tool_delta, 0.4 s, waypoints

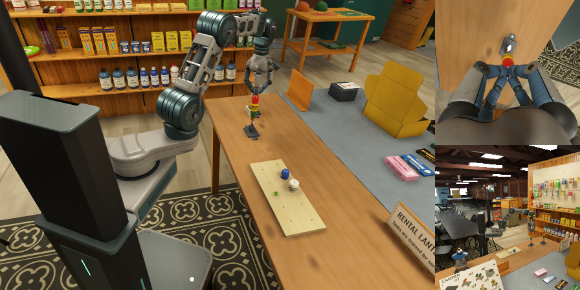R 184 493 1060, 0 100 0, -98 0 18, 9, tips 0 -14 157, 14 0 157, 0 15 157, -14 0 157. Base. Camera 1505, 1 60 80, 100 -2 0

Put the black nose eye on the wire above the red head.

R501499503500500501491t500507496i487501493m499487493r514501492
